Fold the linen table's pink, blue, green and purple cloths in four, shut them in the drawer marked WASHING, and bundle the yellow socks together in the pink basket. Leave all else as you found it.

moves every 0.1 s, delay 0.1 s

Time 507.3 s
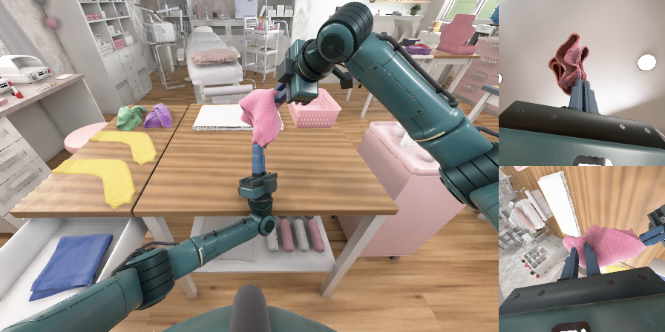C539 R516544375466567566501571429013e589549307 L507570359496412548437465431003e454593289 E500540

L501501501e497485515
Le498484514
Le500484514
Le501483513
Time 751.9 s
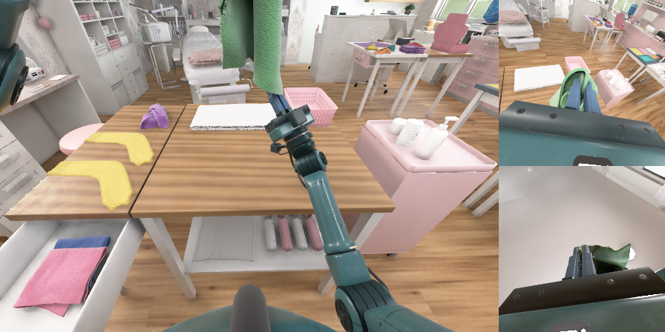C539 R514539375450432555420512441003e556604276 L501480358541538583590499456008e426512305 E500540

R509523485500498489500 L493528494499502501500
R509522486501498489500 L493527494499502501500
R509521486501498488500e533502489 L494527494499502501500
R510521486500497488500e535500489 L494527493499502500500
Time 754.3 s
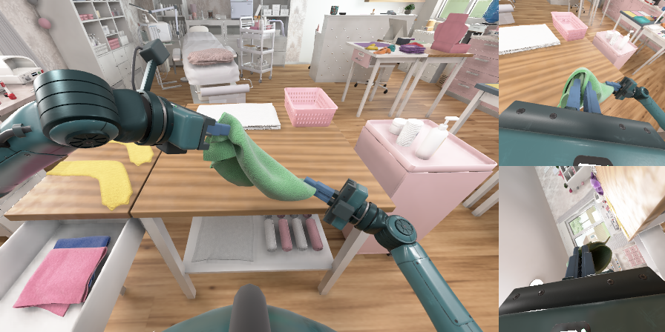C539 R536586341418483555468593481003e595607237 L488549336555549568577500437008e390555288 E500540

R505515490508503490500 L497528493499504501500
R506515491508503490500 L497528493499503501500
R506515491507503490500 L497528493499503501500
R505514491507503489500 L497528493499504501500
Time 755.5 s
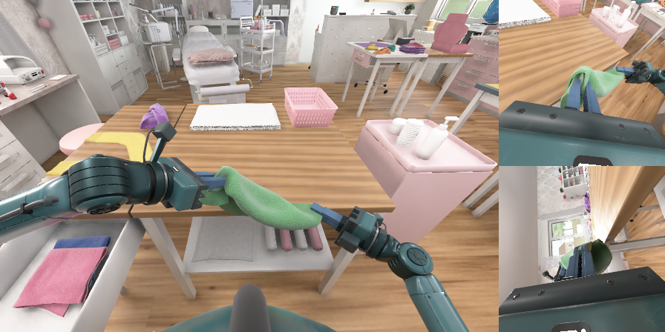C539 R540599333421495561498600506003e589609225 L485574330560553560571500429008e383564274 E500540

R500500500
hold
hold
hold
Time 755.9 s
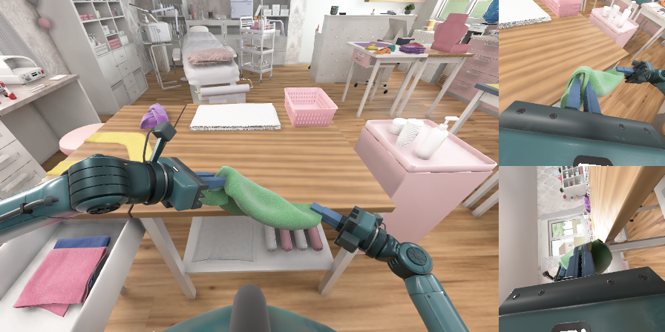C539 R540599333421495561498600506003e589609225 L485574330560553560571500429008e383564274 E500540

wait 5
R500501500500501500500 L500502504500500500500
R500502501500502499500 L500506509499499500500
R500502501500503499500 L501509513499498501500
R500502501499503499500 L501511516499498501500
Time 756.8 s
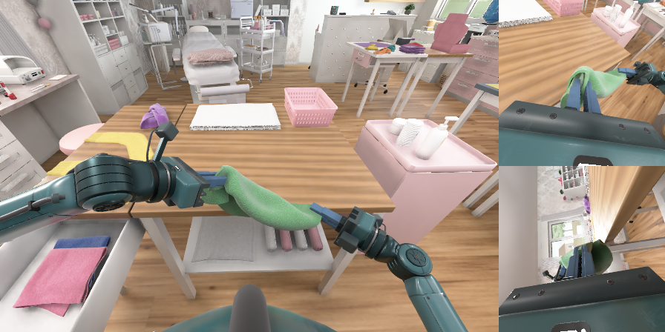C539 R540600333422496563499600506003e588609224 L485577333559554561572500431008e384565275 E500540

R500503501499504499500 L500511518499498501500
R500503501499504498500 L500511518499498501500
R499503500499504498500 L500511518499497501500
R499502501499504499500 L500511518499497501500
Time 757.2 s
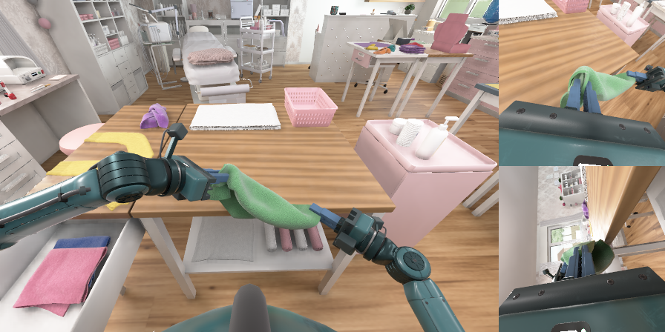C539 R540601334426498567501600504003e588609222 L485581341555556562575500433008e387567278 E500540

R499502501499503499500 L500511518499497501500
R500502501499503499500 L500511518499498501500
R500502501499504499500 L501511517499498501500
R499502501499504499500 L501510518499497501500
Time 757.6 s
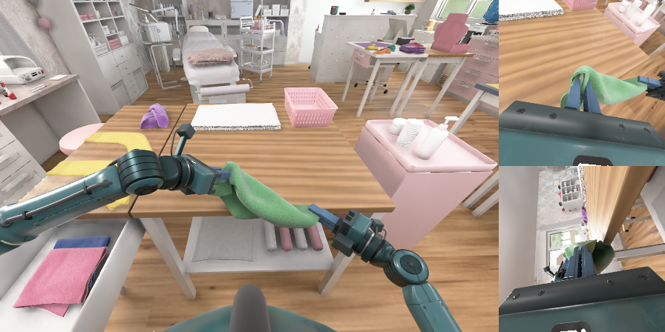C539 R540602334430500571502600502003e587609220 L485586349552558563577500436008e390569281 E500540

R499502501499504499500 L501510518499497501500e511508507
R499502501499504498500 L501511518499497501500
R499502502499503498500 L501511518498497501500
R499501502499503499500 L501510519499497501500
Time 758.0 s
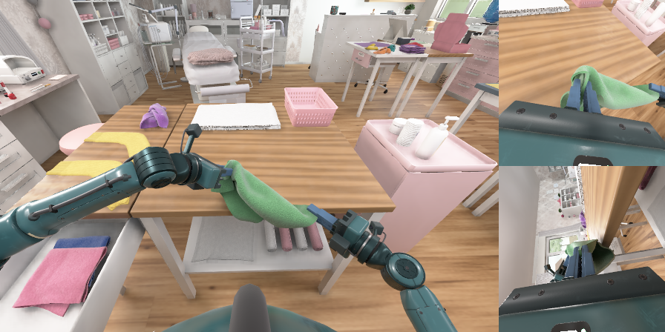C539 R540602335434503575504600501003e587609219 L486591357549560563579500439008e395571284 E500540

R499501502499504499500 L501510519499497501500
R498501501499504499500 L502509517499497501500
R498501500499503499500 L501507514
R499501500499502499500 L501505510499498500500
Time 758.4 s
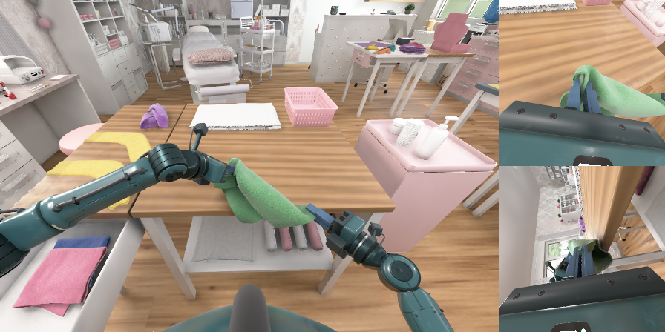C539 R539603335438504578505600499003e586609219 L486595364546561564581500442008e399572287 E500540

L500503505
R500500500
hold
hold
hold
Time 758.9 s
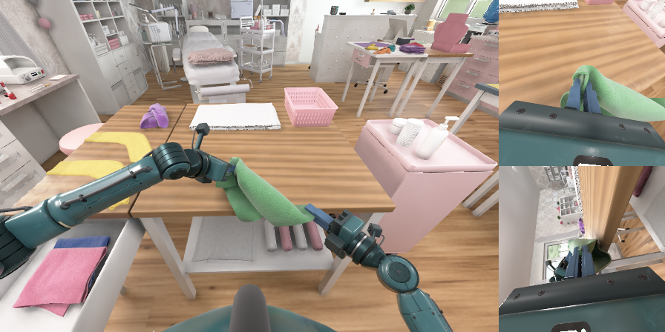C539 R539603335438505579506600498003e586609218 L486595365546562564582499443008e400572288 E500540

hold
R500501501 L500502502500499501500
L500505505
R499502502499501499500 L500509507500498500500
R499502502 L500511508499498500500
R498502502499501499500 L500511509499498501500
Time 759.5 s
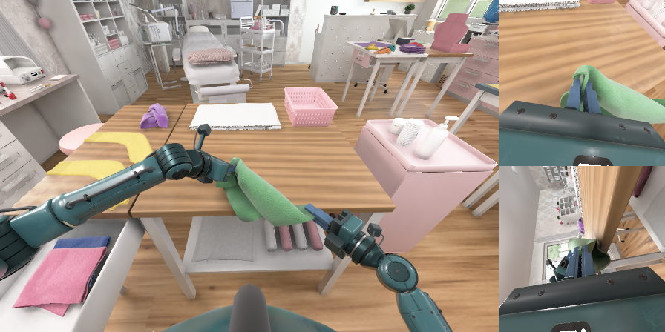C539 R538603336439506579507600497003e586609219 L486598367544562565583500444008e401574289 E500540

R499502502499501499500 L500511509
R499502502499501499500 L500511509500498501500
R498502502499501499500 L500511508499498501500
R499502502499501499500 L500509507
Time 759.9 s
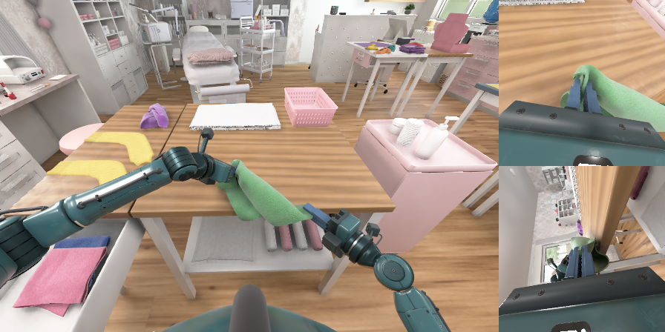C539 R538604337440508580508600496003e585610220 L486603371542563565584501446008e404575290 E500540

R499501501 L500506505
L500503503500499500500
hold
hold
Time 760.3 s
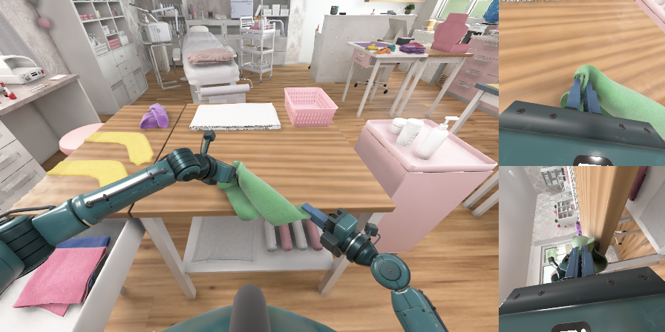C539 R537605337441509580508600495003e584610220 L487605373541564565584500446008e405575290 E500540

hold
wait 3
L499500500500500500527
hold
L500500500
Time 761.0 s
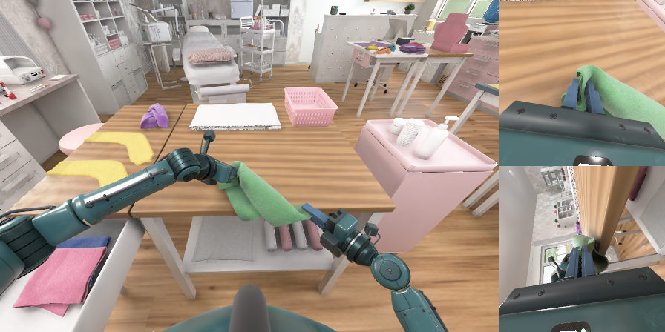C539 R537605337441509580508600495003e584610220 L486605373541564565584500446024e405575290 E500540

hold
hold
hold
hold
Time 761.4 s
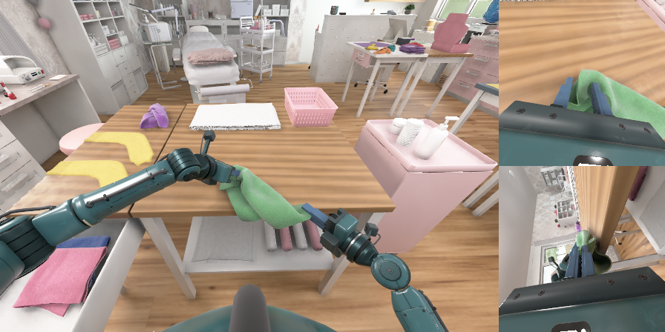C539 R537605337441509580508600495003e584610220 L486605373541564565584500446035e405575290 E500540

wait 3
Le498493503
L501500500e496487505
L500498500500500500510e495486505
L497493496e494489502
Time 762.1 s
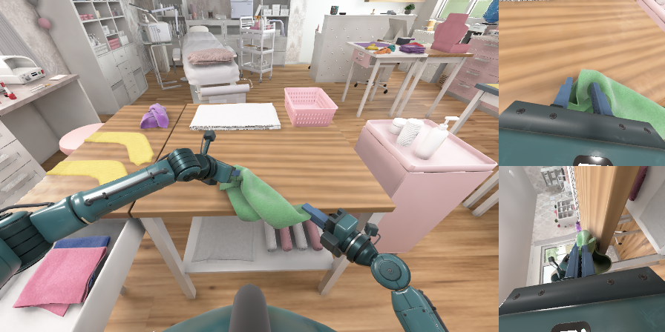C539 R537605337441509580508600495003e584610220 L487605373541564565584500446035e404571292 E500540

L494486493
R500500500 L492478489
L491473486
L490472484
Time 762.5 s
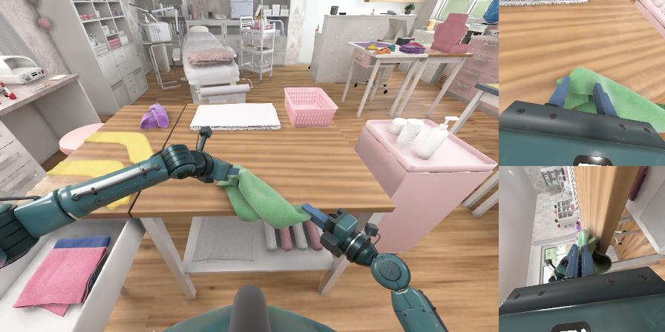C539 R537605337441509580508600495003e584610220 L484598369541564565584500446045e398567290 E500540

L492477482500499500500
L495487481499495496500
L498496482498490491500e495514488
L499501482497487489500e498519488
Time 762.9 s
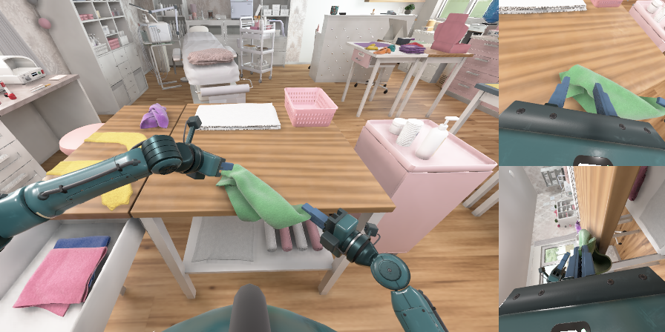C539 R537605337441509580508600495003e584610220 L481590361540563567587496451045e394567286 E500540

L500501482497487489500e500517489
L500501483497487490500
L500501484498487490500
L501502484498488489500
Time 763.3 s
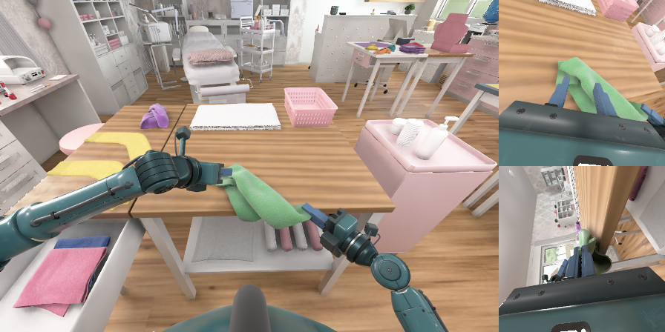C539 R537605337441509580508600495003e584610220 L481591354537559572593480469045e394574282 E500540

L500502485497488489500
L500502485497487490500
L500502486498487490500
L500503486498487489500
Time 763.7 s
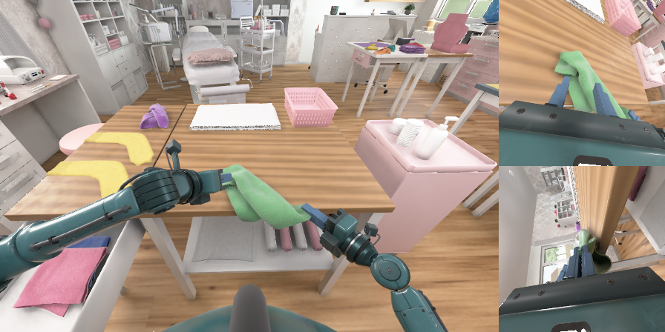C539 R537605337441509580508600495003e584610220 L481591347532556576592464487045e396580278 E500540

L500503487497487489500
L500502487497488490500
L500502487497488490500
L500503488497487489500
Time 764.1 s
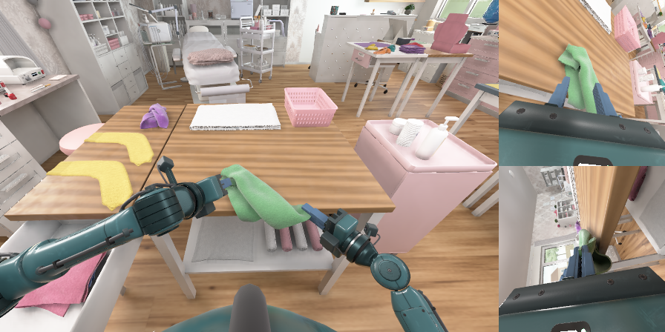C539 R537605337441509580508600495003e584610220 L481592341527554580586449505045e399587275 E500540

L500504488498487489500
L501504488500489488500
L501505489501490487500
L502505490501490487500
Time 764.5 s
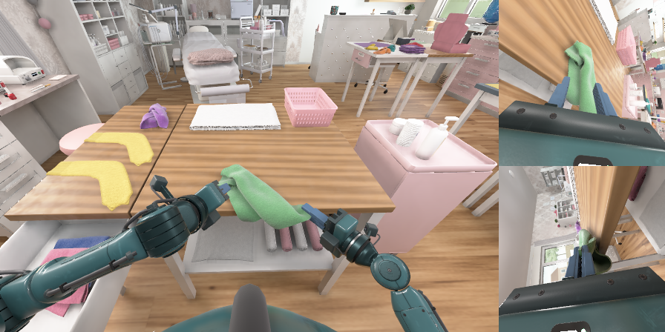C539 R537605337441509580508600495003e584610220 L482594336522551583573435520045e402593270 E500540

L503507489502490487500
L504509489502490486500
L505510490502491486500
L506510491502491487500
